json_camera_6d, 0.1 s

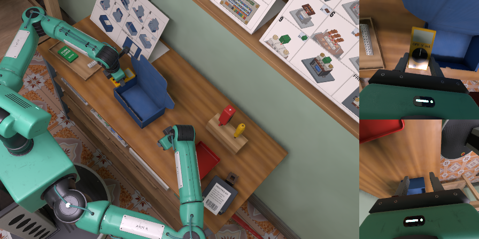R -60 87 1424, -35 16 92, -75 55 -38, 56. L -279 -187 1537, 4 30 95, 61 74 -26, 55. Base. Camera 1446, 13 -43 -89
{"right": {"position": [-0.060, 0.087, 1.424], "rotation": [0.564, 0.823, 0.071, -0.749, 0.546, -0.375], "gripper": 0.056}, "left": {"position": [-0.279, -0.187, 1.537], "rotation": [0.788, -0.595, 0.157, 0.614, 0.745, -0.261], "gripper": 0.055}, "base": [0.000, 0.000, 0.000]}

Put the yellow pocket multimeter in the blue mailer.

{"right": {"position": [-0.059, 0.087, 1.423], "rotation": [0.564, 0.823, 0.072, -0.749, 0.546, -0.375], "gripper": 0.056}, "left": {"position": [-0.237, -0.142, 1.524], "rotation": [0.769, -0.618, 0.164, 0.638, 0.727, -0.254], "gripper": 0.044}, "base": [0.000, 0.000, 0.000]}
